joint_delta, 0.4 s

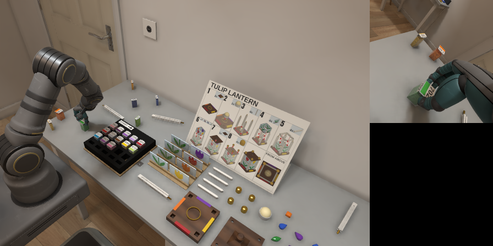R joints 5 34 29 116 42 30 -112, 381 233 848, 1 0 -100, -6 100 -1, 25, tips 13 19 105, 18 57 105, 3 56 106. Torso joints 547. Base. Camera -56 -651 1627, 61 45 -65, 62 -78 5

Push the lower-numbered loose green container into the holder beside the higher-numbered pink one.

R501457498504494532528482t502522494i499487496m501493497
